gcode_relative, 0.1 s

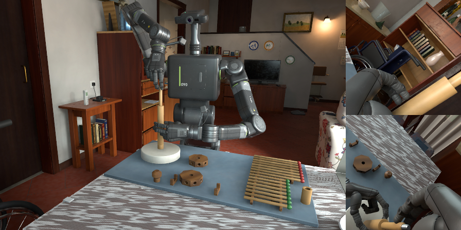R 423 -64 338, -26 -2 -97, 96 9 -26, 7, tips 15 36 124, 23 57 125, 5 57 125, -10 43 56, -22 42 51. L 426 -60 168, -53 -85 1, -85 53 0, 42, tips 15 -18 124, 23 -75 125, 6 -75 125, -10 -40 66, -22 -40 59. Base. Camera 1423 279 476, -93 -27 -24, -28 96 1

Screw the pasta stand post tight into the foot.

T1 G91 G1 X-1.1 Y-0.3 Z0.0 A0.1 B0.0 C-12.0 S0.0
T2 G91 G1 X0.0 Y0.0 Z0.0 A0.0 B0.0 C0.0 S41.5
